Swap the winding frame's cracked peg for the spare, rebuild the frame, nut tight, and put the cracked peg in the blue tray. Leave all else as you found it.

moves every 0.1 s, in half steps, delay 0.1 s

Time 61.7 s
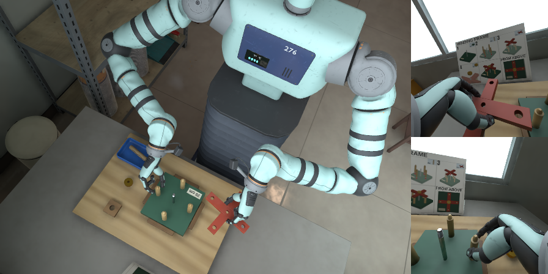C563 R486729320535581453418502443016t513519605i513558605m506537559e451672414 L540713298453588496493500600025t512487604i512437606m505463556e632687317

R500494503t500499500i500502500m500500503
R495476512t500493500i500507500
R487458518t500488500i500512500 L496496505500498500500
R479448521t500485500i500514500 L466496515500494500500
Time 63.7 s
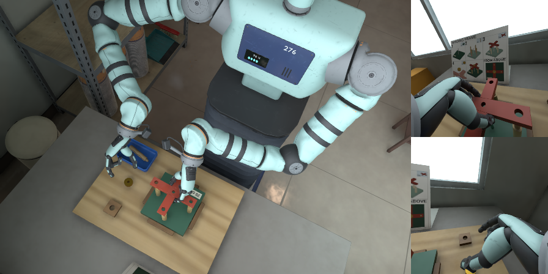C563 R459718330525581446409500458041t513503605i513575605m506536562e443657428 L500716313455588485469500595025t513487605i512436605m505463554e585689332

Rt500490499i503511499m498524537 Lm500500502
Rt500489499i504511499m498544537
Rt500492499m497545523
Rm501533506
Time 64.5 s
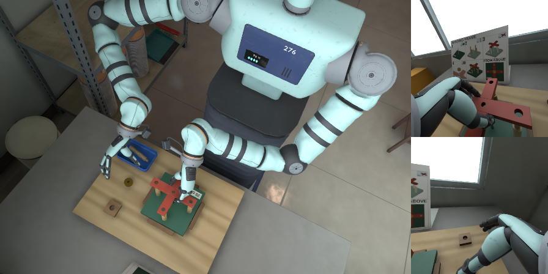C563 R459718330525581447409500458081t513490603i518589604m503589605e443657427 L500716313455588486469500595025t513487605i512436606m505463556e585689332

R505536497537480524500t500511501i500489501m500487500 L503508500500502487500e486482485
R505544494546474529500t500511501i500489500m500488500 L504512498501502490500i501505499e488484487
R508546494546474532500t500509500m500488500 L504510498501500496500t500495499i501506499e494490489
R508546494545474531500t500506499i500493499m500495500 L503504500t500496499i500505499
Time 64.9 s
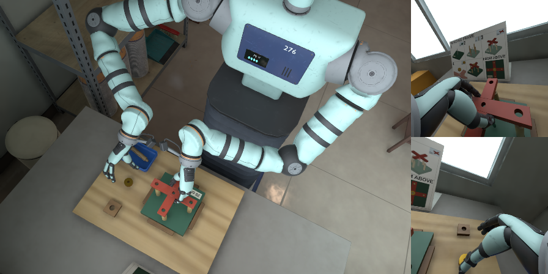C563 R460726330517594470416498446065t513499605i517577606m503575605e443657418 L500718313461591486470502595025t513487605i513436606m505463556e584686330

R507544495542476528500t500503498m500495500
R506524500527486518500t500507499i500495500 L503496503
Rt500504500i500495500
Rt500505500
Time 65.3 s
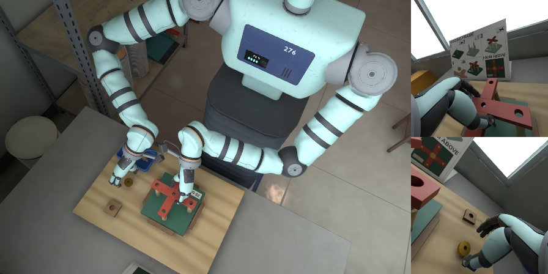C563 R460736330500600500426500432048t513508604i517570605m503568605e446660406 L500719313462591487470501595025t513487604i512437605m505463556e583686329

Rm500498500
R503500500t500502500m500499500 L503500500t500495500
R503516500t500502500i500498500m500499500 L503508500t500494500
R503530500t500501500i501500500m500501500 L504518501500500503500
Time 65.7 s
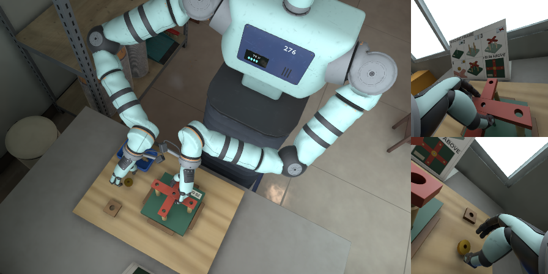C563 R460736330500600500426500432043t513511604i517567605m503566605e446661406 L500720313462591487470501595025t513487604i512437605m505463556e583686329

R502530501 L504522501i501505499
R502522501t500502500i500497500m500497500 L503520500t500496500i501504500
R503518500t500508500i500491500m500491500 L503510500t500499500i500501500
R503516500t500512500i500488500m500488500 Lt500501500i500499500
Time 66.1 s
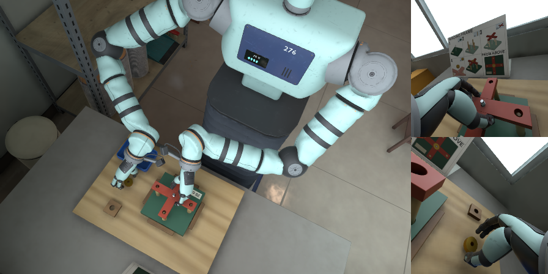C563 R460743330500600500426500432040t513513604i518565605m503565605e448665405 L500725313461591487470501595025t513487605i512436605m505463556e584686329

R503508503t500511500i500489500m500488500 Li500499500
Ri500494500m500495500 L503494503t500502500i500498500
R502498501t500501499i500498499m500500499 L502478501t500503500i500498500
Rt500506498i499495498m500499499e500496494 L504462501t500506500i500493500m500500501e501496493
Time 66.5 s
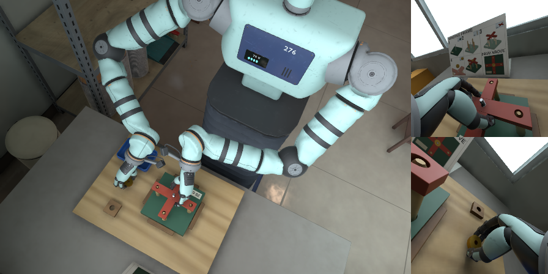C563 R460745330500600500426500432024t513520605i518557606m503555606e449665405 L500725313461591487470501595027t513489605i512435605m505463556e584686329

Rt501511497i499492498m500497499 L522460505499508507500t500504500i500494500m500501503e528506482
Rt501513497i499491498m500496499 L542468512498518514500m500501504e564522481
L567482521496528523500m500500504e605530477
Rt501513497 L580496524496532526500m500500503e626526476
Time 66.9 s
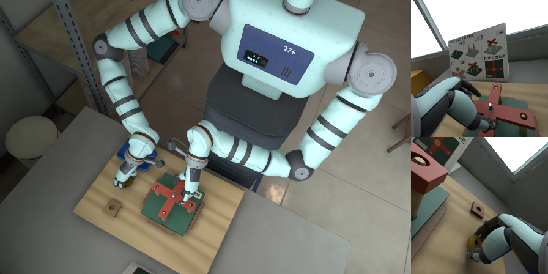C563 R460745330500600500426500432023t513521604i518556606m503555605e448665405 L504717314455589489476500597034t512493605i512429605m505464559e591689327

L555500519498522517500e586514487
Ri500491497
Lm500500501
hold
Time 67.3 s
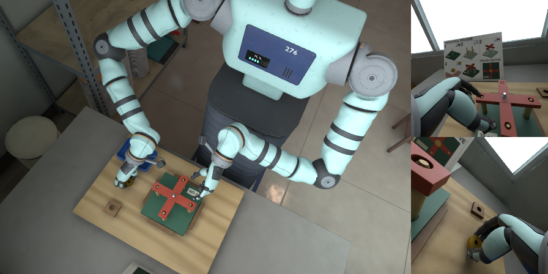C563 R460745330500600500426500432022t512521604i518556605m503555605e448665405 L515717318443582496492500600035t512493605i512428605m505464562e609692323

L502498501
hold
hold
L506496502
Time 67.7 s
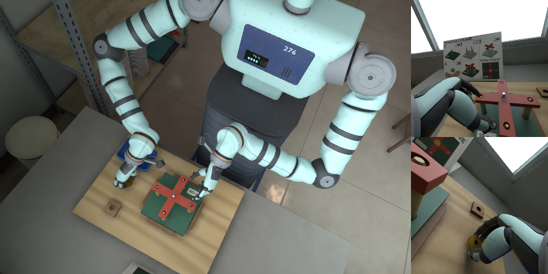C563 R460745330500600500426500432022t512521604i518556605m503555605e448665405 L515717318443582496492500600035t512493605i512428605m505464562e609692323

hold
L503498500
hold
hold
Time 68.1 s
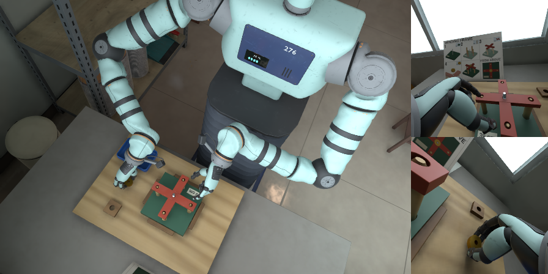C563 R460745330500600500426500432022t512521604i518556605m503555605e448665405 L515717318443582496492500600035t512493605i512428605m505464562e609692323

R503472500500494500500 L518518507507514501500t500495500i500505500e531502498
R503446500500486500500 L528538514514526502500t500490500i500511500e556496485
R504420501500468500500 L525546514517528502500t500493500i500507500e549482471
R504402501500452500500 L515546510516524500500i501504500m500500499
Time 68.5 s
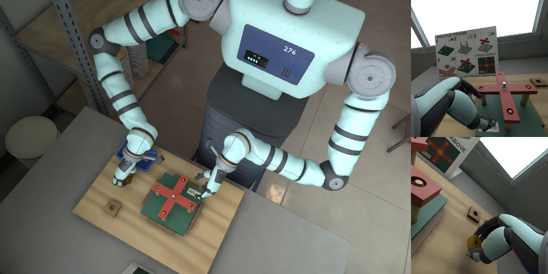C563 R460735330500600500436500423022t512521604i518556605m503555605e444657407 L519724320443582511507491599024t513486605i512436605m505464562e617691320

R508394499500442500500 L502538504510514501500i500502500m500499500
R517400496500434500500 L493534502t500497500i500503500m500499500
R533424486501418498500 L486530501t500499500i500502500m500500501
R550452479501404498500e495428475 L484526500t501493499i501507499m500500499
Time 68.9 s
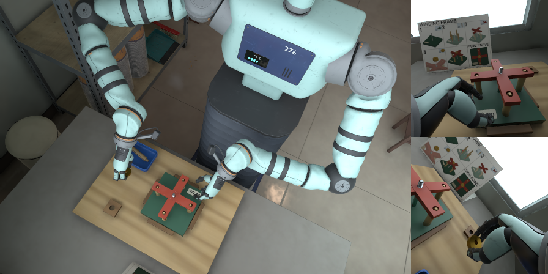C563 R464715329499600500483500402022t512521604i518556605m503555605e439639412 L517733321444581518513487598021t513484605i513439605m505463562e618690320

R554474478500412497500 L489520498t500498500i500502500m500501500
R552486476500426497500 L496514499t500494499i500506499m500500499
R551492478500432500500 L500510500t500501500i500497500m500500501
R549494476500430500500 L500506500t500501500i500497500
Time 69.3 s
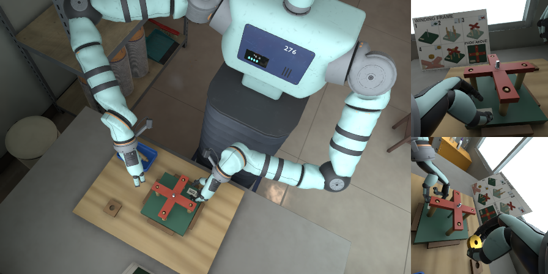C563 R474712324500600500536500407022t512521604i518556605m503555605e440630404 L515737321444581518513487598014t513480604i513443605m505463562e616691321

R553494475500428500500e513540461 L499504502
R556494477500424500500 L500504503e494498495
R544496485498412499500 L502506501
R533496489500400497500 L503506500
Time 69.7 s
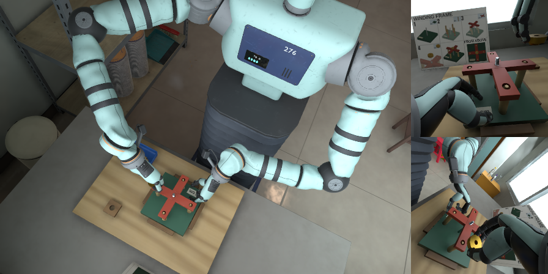C563 R485712319499600500587501450022t512521604i518556605m503555605e444638391 L515739321444581518513487598018t513482604i513439605m505463563e615691320

R526498491501394498500 L503508500
R523496491500394500500e556524414 L503508500
R523496491500394500500e566510411 L502504501
R523496491500392503500e576514412
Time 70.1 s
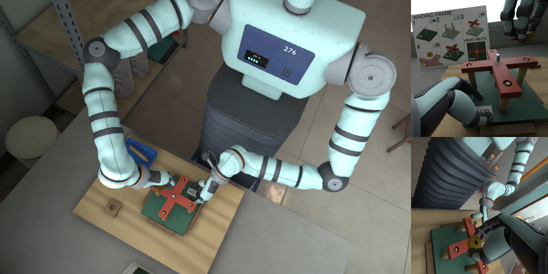C563 R490712317501600500598499519022t512521604i518556605m503555605e452644379 L515740320444581518513487598017t513482604i513440605m505463563e615691321

R522498493500392503500e582516420 Li499499501
R521500491500394503500
R519498493499394504500
R518498494499392504500
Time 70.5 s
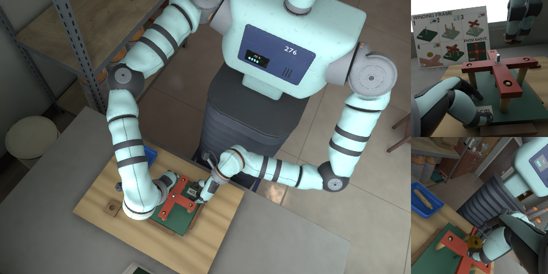C563 R495712315502600500552499585022t512521604i518556605m503555605e468647362 L515740320444581518513487598017t513482604i513440605m505463563e615691321

R515498495499392504500
R514500493499392504500e542494476 Li498498500
R510504495499394504500
R507504498499392504500e505504497
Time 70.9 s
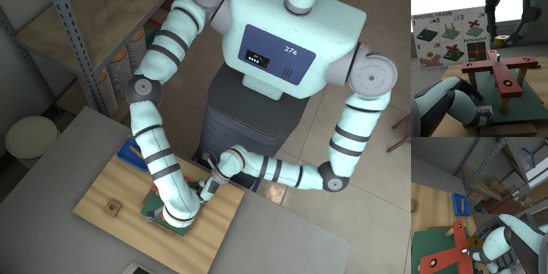C563 R498713313501600501472500596022t512521604i518556605m503555605e480646354 L515740320444581518513487598017t513482604i513440605m505463563e614691321

R504504498497392503500 Li498498500
R503506500499394502500e477522520
R503508500499394502500 Li498497500
R503506500499398502500
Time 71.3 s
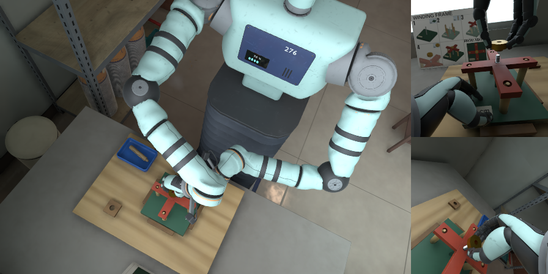C563 R499715313500600501406500534022t512521604i518556605m503555605e476652358 L515740320444581518513487598018t513482604i513440605m505463563e614691321

R502504501499436502500
hold
R502498501498498499500
Rt503513497i499491498
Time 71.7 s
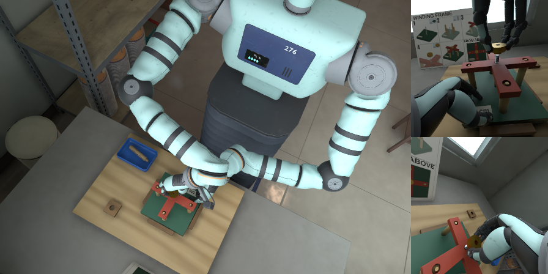C563 R499715313500600500400500505022t512521604i518556605m503555605e473658363 L515740321444581518513487598018t513482604i512439605m505463563e614691321

Li499498501
hold
R500500503
R500504503
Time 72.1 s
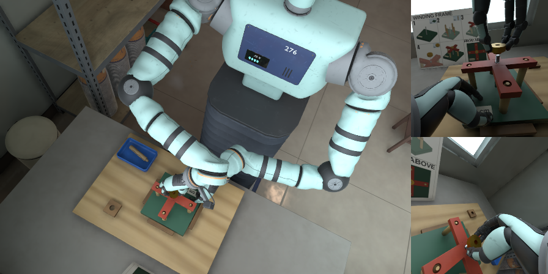C563 R499716313500600500400500506022t514521604i518556606m503555605e473658363 L515740320444581518513487598018t513482604i513440606m505463563e614691321

R500508503 Li499497500
R502508501t500512497
R502504501
hold
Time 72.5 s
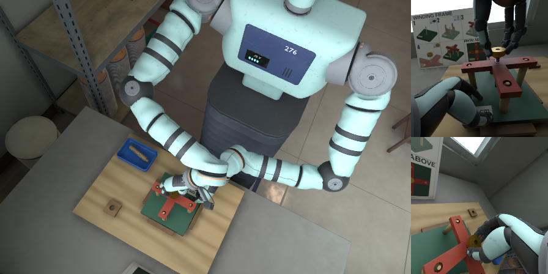C563 R500718313500600500400500506022t514521604i518556606m503555605e473659364 L515740320444581518513487598018t513482604i513440605m505463563e614691321

hold
R500504500
R500512500500508500500t501515496i500488497m501495498 Li498496500
R500508503500550500500t501516495
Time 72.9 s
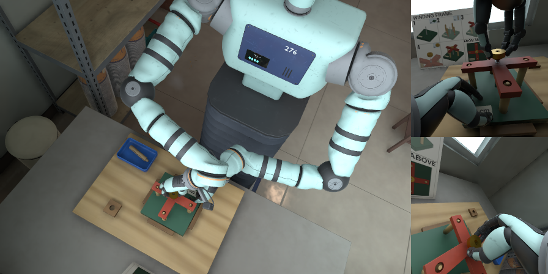C563 R499719313500600500400500507022t513521604i518556606m503555605e473660364 L515740321444581518513487598018t513482604i513440605m505463563e614691321

R499502502500594500500
R500500500500612500500
R499498502500616500500
R499500502501616498500
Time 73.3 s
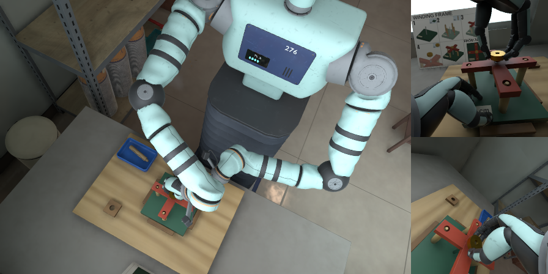C563 R499720313500600500436500577022t511521604i519555606m504555605e482652355 L515740321443581518513487598018t513482604i513439605m505463563e614691321

R500500503501616498500 Li499497501
R500500503500618500500
R500500503500618500500
R500500503498616499500t504517496 Li498497501
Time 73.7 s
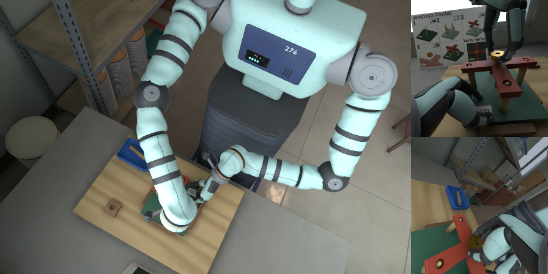C563 R500720313500600500521500598022t511521604i519555606m504555605e482650354 L515740321444581518513487598018t513482604i513440605m505463563e614691321

R500500503498616499500e434520543
R500500503498616499500
R500500503498616499500
R500500503500618497500
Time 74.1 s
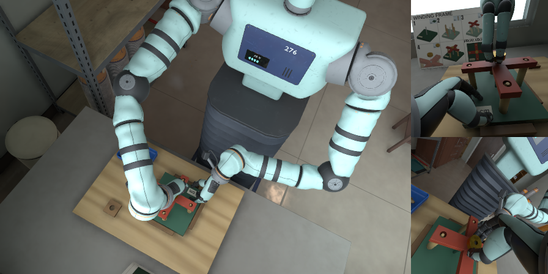C563 R500720313499600500589501545022t512520604i519555606m504554605e466653366 L515740320444581518513488598018t513482604i513440606m505463563e615691321

R499500502500618497500e424500582
R500500500498616499500 Li499496500
R502502501498614499500t505517495m500496499
R500500503498602499500
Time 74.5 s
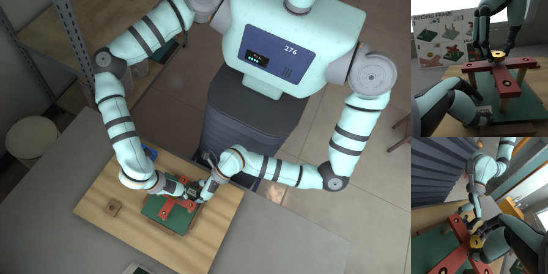C563 R500720313499600501595502469022t512521604i519555606m504554605e455652379 L515740321444581518513488598018t513482604i513439606m505463563e615691321

R500500503498588499500
R503502503498580499500e486492522
R506502502498582499500e497556540
R506500502498590499500
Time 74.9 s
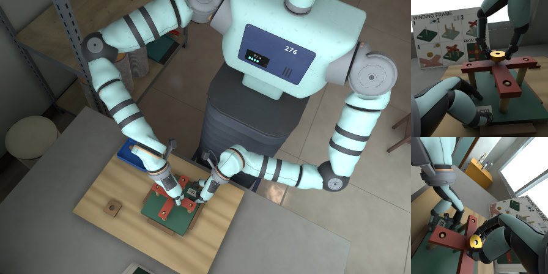C563 R500720313500600501547501412022t513521604i519555606m504554605e448651389 L515740320444581518513487598018t513482604i513440605m505463563e614691321

R502500501497602500500
R503500500497612503500 Li499496500
R503500500497616503500
R501500498499618502500t503516496
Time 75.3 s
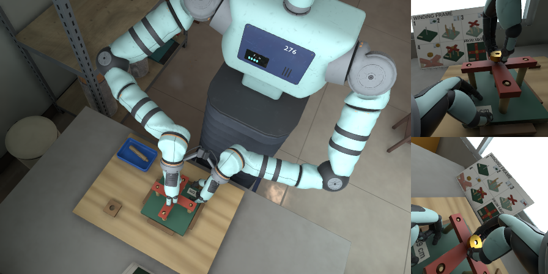C563 R499720313501600501467501406022t513521604i519555606m504554605e456668389 L515740321444581518513488598018t513482604i513439605m505463563e614691321

R501500498499618502500t501508499i499495499m500498500
R501500498500618503500t500501500i500501500m500501500
R503500500502586504500t501500500
R503500500500536506500t501499500i500502500m500502500
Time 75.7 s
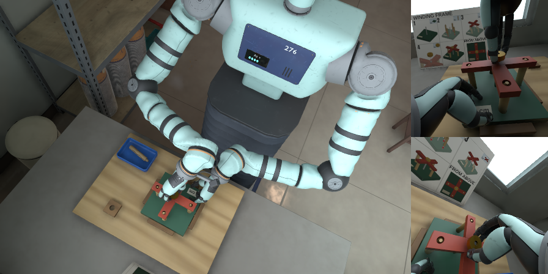C563 R499720313502600500411502454024t512519605i518556606m504555605e473682384 L515740321444581518513487598018t513482604i513439605m505463563e614691321

Rt502499500i500502500m500502500
Rt501497500i500504500m500503500
Rt500492500i500510500m500511500 Li498497501
Rm500509500
